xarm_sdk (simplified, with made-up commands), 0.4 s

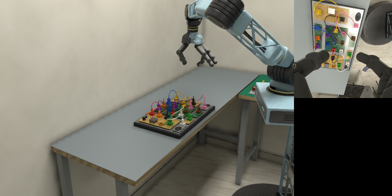R 515 -191 310, 0 0 -100, -95 31 0, 60, tips 0 -43 167, 30 124 157, 0 41 169, -30 125 157. Base. Camera 443 1474 739, 18 -92 -36, -98 -19 -3
arm.set_servo_cartesian([515.0, -190.8, 309.6, -179.9, 0.2, -108.1])
arm.set_gripper_position(334)
arm.move_thumb(0.0, -42.6, 167.0)
arm.move_index(30.3, 124.5, 156.7)
arm.move_middle(0.0, 40.6, 169.1)
arm.move_ring(-30.3, 124.6, 156.7)
base.move(0.0, 0.0, 0.0)

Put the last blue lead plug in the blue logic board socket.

finish()
